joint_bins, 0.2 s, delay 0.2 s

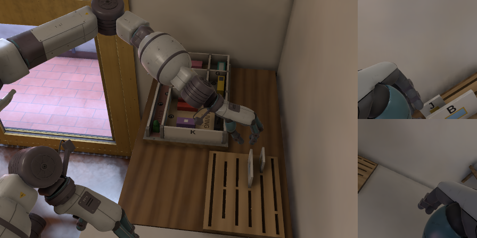R joints 124 43 -76 127 62 -98 81, 651 -74 250, 0 -1 -100, 100 -5 0, 119, tips 21 -14 152, 30 130 154, 6 130 155. L joints 135 65 -116 96 41 -42 71, 885 468 109, 29 6 -96, -94 -19 -30, 17, tips 21 -40 154, 30 -76 154, 6 -77 154. Torso joints 356. Base. Camera 947 -425 1042, -23 68 -70, 95 33 0

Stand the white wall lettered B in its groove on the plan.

128 128 129 128 128 127 128 255 128 128 128 128 128 128 128 128 128 127 123 128 126 125 127 132 35 128 128 128 128 128 128 128 128 128 127 128 128 128
